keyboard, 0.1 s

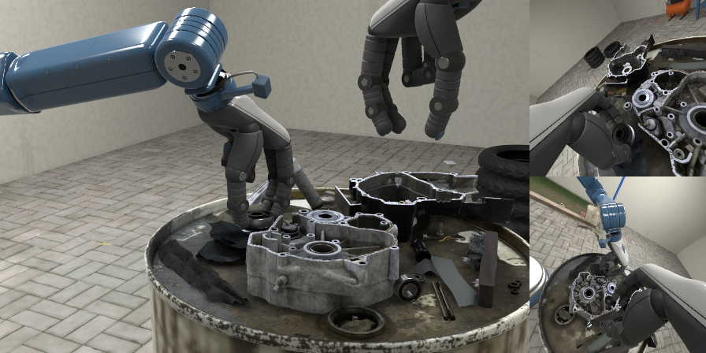R 177 130 717, 4 100 -6, -59 7 81, 45, tips 22 33 176, 33 100 178, 9 100 178, -14 57 94, -30 55 85. L -12 303 882, -3 100 -6, -60 -7 -80, 45, tips 21 -32 177, 34 -99 178, 9 -98 178, -14 -61 80, -31 -60 72. Camera 366, 0 27 96, 100 0 0

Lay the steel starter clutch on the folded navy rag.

L> a6 r3 w1 x15
